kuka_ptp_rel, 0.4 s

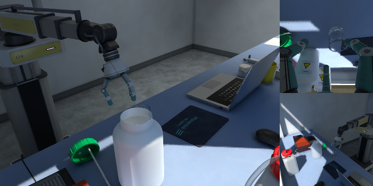R joints -12 107 100 -5 -69 -45, 772 136 150, 36 -1 -93, 48 86 18, 99, tips 0 -57 147, 50 29 147, -50 28 147. Torso joints 799. Camera 1446 -327 593, -69 55 -47, 65 76 -7

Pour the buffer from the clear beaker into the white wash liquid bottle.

PTP_REL {A1 -0.74, A2 52.1, A3 52.2, A4 4.35, A5 -16.30, A6 23.10}
GRIP(99.5)
